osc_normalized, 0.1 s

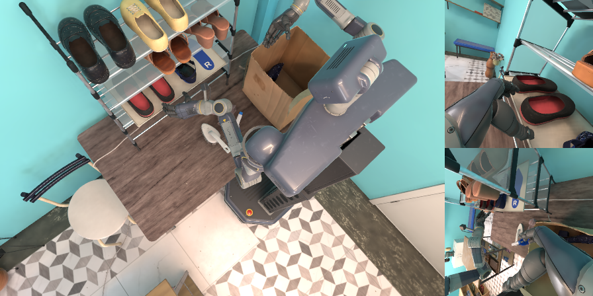R 412 -224 494, -58 80 -19, 64 30 -71, 96, tips 15 -13 123, 21 104 125, 4 106 126, -13 107 122, -28 105 102. L 527 243 355, 85 -3 -53, -6 -100 -5, 90, tips 15 6 124, 21 -99 126, 4 -99 125, -12 -99 122, -27 -97 106. Base. Camera -4 494 1467, 20 -23 -95, -65 -76 5

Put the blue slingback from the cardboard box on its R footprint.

[0.000, 0.000, 0.000, 0.000, 0.000, 0.000, -1.00, 0.000, 0.000, 0.000, 0.000, 0.000, 0.000, 0.000, 0.000, 0.000, 0.000, 0.000, 0.000, 0.000, 0.000, 0.000, -0.072, -0.015, 0.019, 0.001, 0.002, -0.051, -0.87, 0.000, 0.000, 0.000, 0.000, 0.000, 0.000, 0.000, 0.000, 0.000, 0.000, 0.000, 0.000, 0.000, 0.000, 0.000, 0.000, 0.000, 0.000]
